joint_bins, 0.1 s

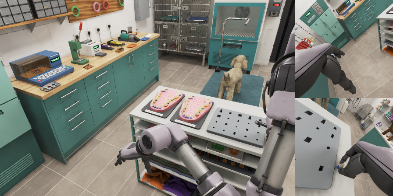R joints -48 0 97 -41 -64 124, 44 -376 32, 0 1 -100, -18 -98 -1, 3, tips 15 32 125, 21 56 126, 5 43 74, -11 40 66, -27 38 59. L joints -6 35 124 25 -76 19, 445 380 298, 0 0 -100, -100 0 0, 96, tips 15 12 123, 26 -105 124, 5 -106 125, -16 -106 122, -40 -102 103. Torso joints 702. Base. Camera 69 773 922, 52 -68 -52, -81 -58 -5

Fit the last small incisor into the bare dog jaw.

128 128 129 128 128 128 0 128 132 127 128 124 126 128 128 126 128 128 126 128 128 127 128 128 128 128 128 128 255 128 128 128 128 128 128 128 128 128 128 128 128 128 128 128 128 128 128 128
